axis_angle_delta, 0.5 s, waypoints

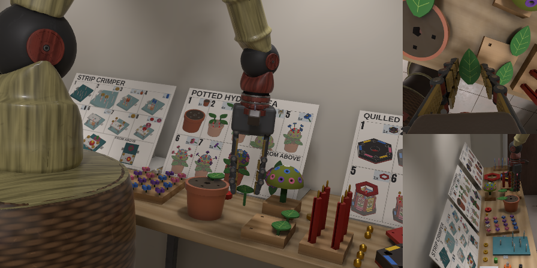R 505 -47 109, 0 1 -100, 70 -71 -1, 39. Base. Camera -255 -707 412, 67 72 -19, 74 -67 8

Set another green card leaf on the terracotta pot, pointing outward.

position: -1.6 9.5 3.6; rotation: 0.04 -0.01 1.00 38.2; gripper: 3.9
base: 0.0 0.0 0.0
